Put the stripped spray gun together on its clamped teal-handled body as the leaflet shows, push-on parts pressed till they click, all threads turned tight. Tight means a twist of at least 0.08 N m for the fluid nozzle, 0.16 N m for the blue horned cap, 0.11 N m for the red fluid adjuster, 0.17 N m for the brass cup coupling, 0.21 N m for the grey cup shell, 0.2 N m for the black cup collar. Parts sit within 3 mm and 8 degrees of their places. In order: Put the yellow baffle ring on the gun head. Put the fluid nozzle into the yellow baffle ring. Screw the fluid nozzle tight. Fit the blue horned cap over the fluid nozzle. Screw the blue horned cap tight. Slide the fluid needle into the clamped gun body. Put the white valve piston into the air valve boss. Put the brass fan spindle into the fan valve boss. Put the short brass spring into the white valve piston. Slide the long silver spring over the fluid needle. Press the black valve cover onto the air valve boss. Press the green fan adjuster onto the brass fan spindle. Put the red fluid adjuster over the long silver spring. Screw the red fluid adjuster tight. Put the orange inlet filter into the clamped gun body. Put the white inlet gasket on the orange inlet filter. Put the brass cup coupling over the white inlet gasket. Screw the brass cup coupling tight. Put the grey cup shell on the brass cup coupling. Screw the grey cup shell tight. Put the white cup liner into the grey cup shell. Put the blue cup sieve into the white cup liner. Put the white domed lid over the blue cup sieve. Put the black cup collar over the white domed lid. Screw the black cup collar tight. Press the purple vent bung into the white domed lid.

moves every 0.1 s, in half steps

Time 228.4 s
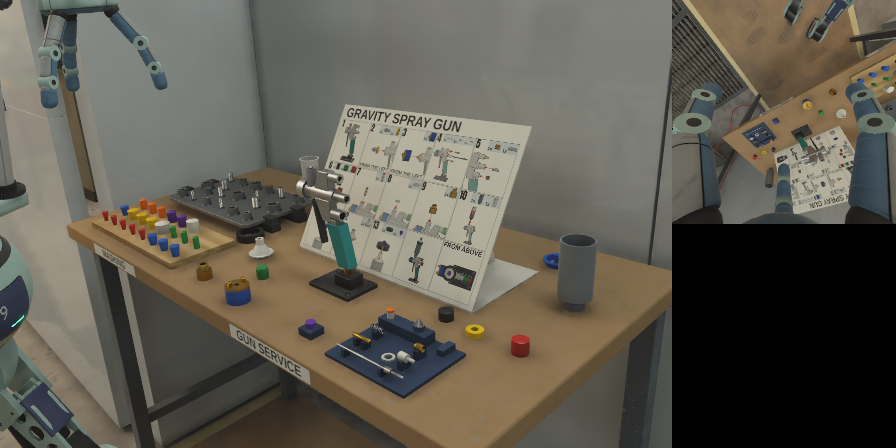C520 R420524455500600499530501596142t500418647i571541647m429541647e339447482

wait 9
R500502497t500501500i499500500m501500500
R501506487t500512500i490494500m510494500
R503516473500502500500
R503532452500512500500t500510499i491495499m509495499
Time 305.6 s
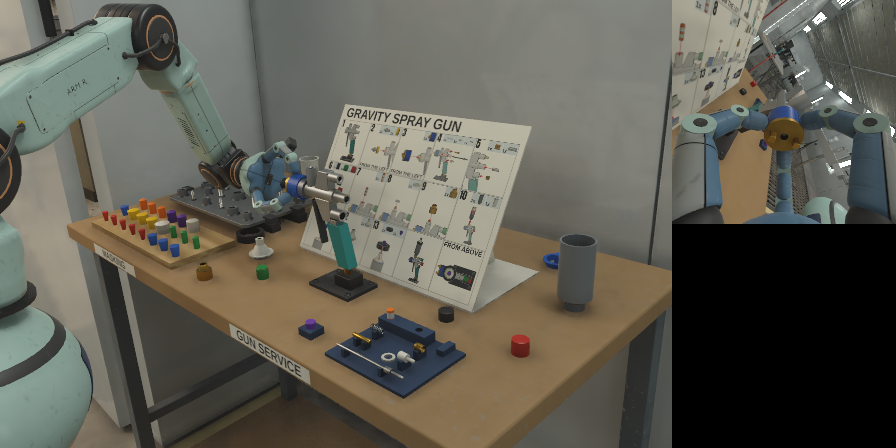C520 R478580515569499428441442444041t500472632i525514632m475514633e419512509

Rt500503500i498499499m502499499
Rt500507498i494497497m506497497
Rt500510495i490494494m510495494
R500500500505500494500i490494494m511494494
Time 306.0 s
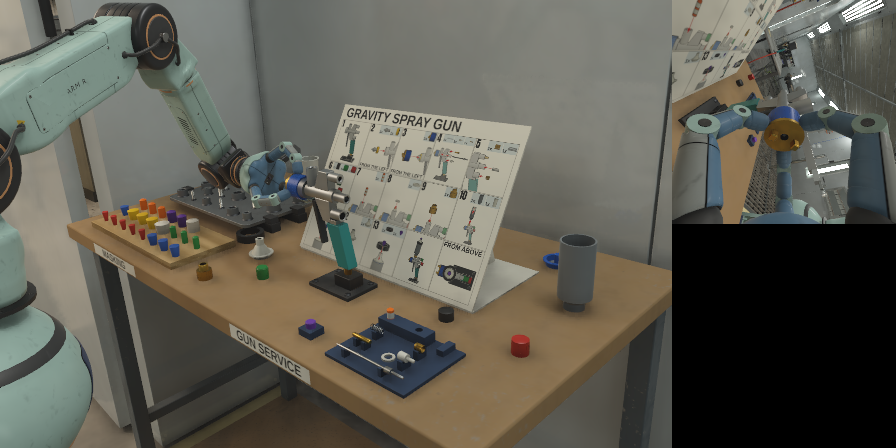C520 R478580515569500428446433449037t500474632i523513632m476514632e419512509

R500500500530500466500
R499500501557498436500t500508496
R499500501570498423500
R497500500572500422500
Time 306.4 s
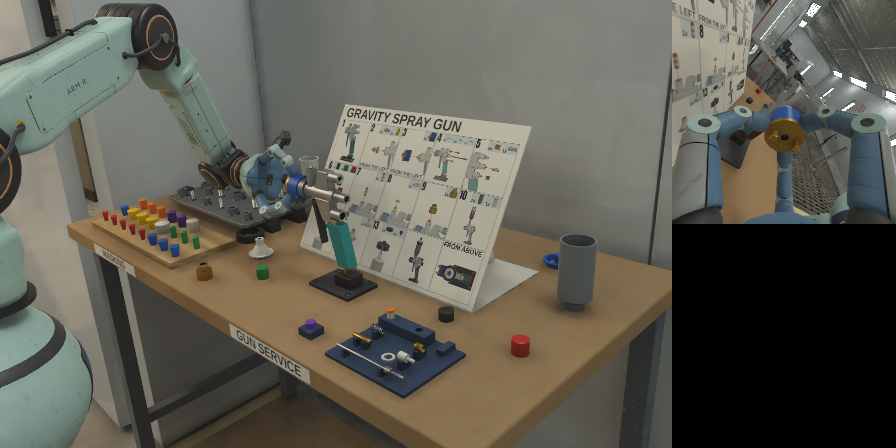C520 R478580515570499428429480432036t500475632i523513632m477514632e419512509

R497500500573500420500
R500500500573498420500
R500500500572498422500
R499500501573500420500
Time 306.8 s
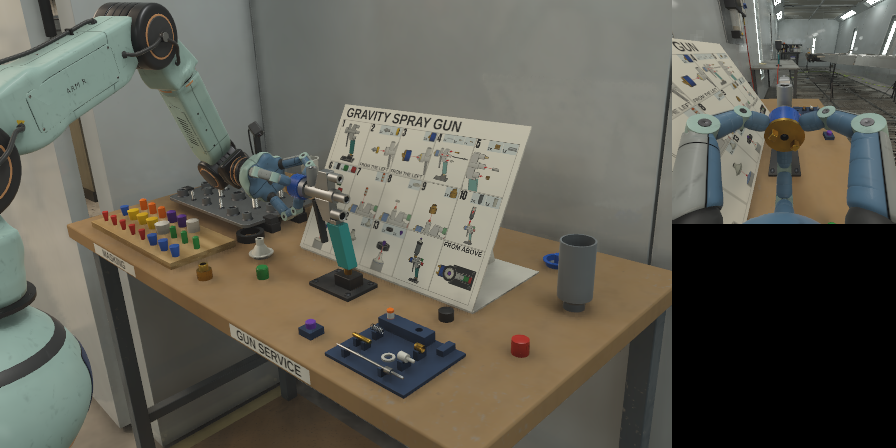C520 R478580515570499428442558443036t500474632i523513632m477514632e419512509

R499500501573500420500
R499500501572500422500
R499500501573498420500
R500500500573498420500
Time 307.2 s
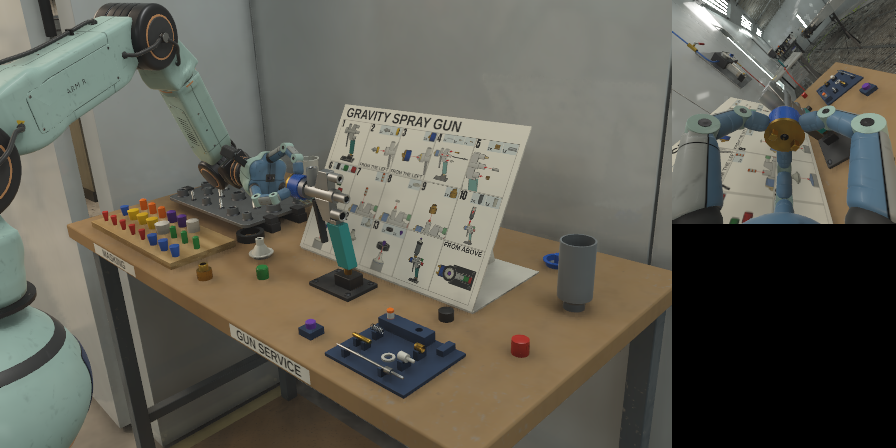C520 R478580514569499428491599490036t500474632i523513632m477514632e419512509

R500500500576500420500
R499500501575500422500
R499500501572500422500i490495495m509493495
R499500501572500422500
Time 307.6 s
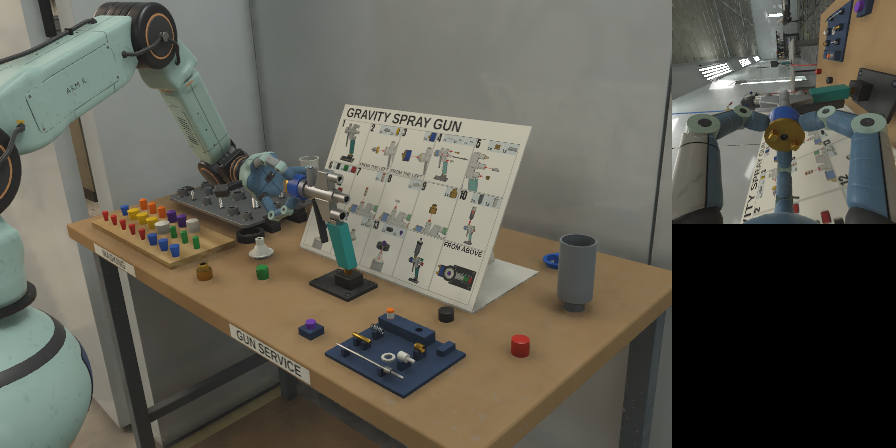C520 R478580514569500428546577544036t500474632i523513632m477514632e419512509

R499500501573498420500
R500500500573498420500
R500500500573500420500
R499500501573500420500
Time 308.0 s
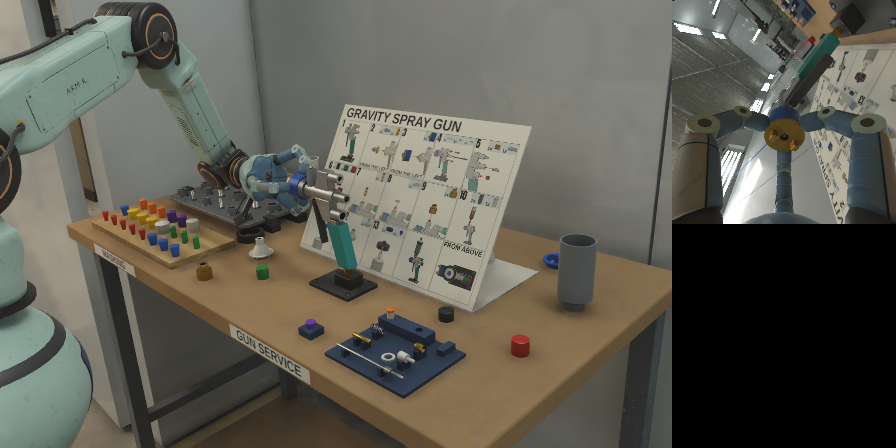C520 R478580514569499428572506569036t500474632i523513632m477513632e419512509

R499500501572498422500
R499500501572498422500
R499500501573500420500
R500500500573500420500
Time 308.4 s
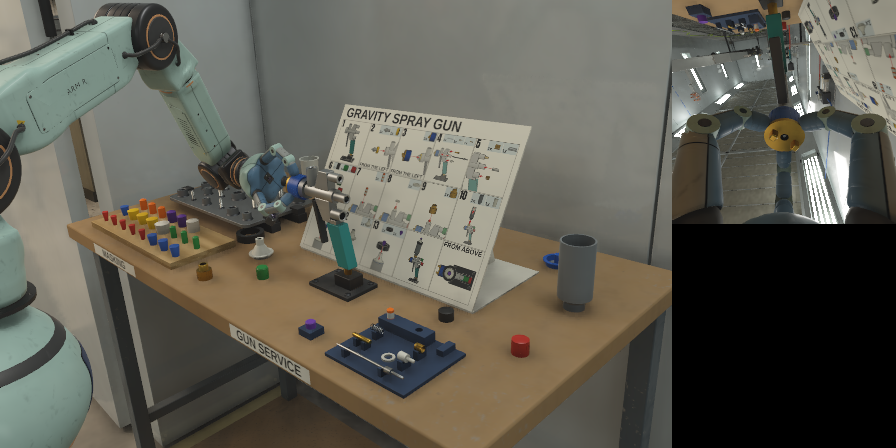C520 R478581514569499428553432551036t500474632i523513632m477513632e419512509

R500498500573498420500
R499498501572498422500t500506497i493496497m507495497
R499500501573498420500t500502499i497499499m502498499
R500500500562498432500t500499500i501501500m499501500
